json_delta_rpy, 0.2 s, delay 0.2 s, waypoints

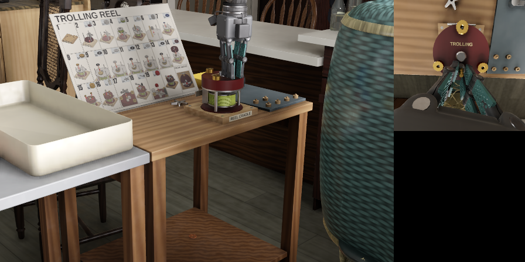R 551 -90 130, 1 0 -100, -34 -94 0, 15. Camera -363 1101 473, 62 -71 -33, -75 -66 1

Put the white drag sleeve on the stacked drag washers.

{"arm": {"position": {"x": 0.1, "y": -0.2, "z": -0.3}, "rotation": {"roll": 0.0, "pitch": 0.1, "yaw": 0.0}, "grip": 0.20}}
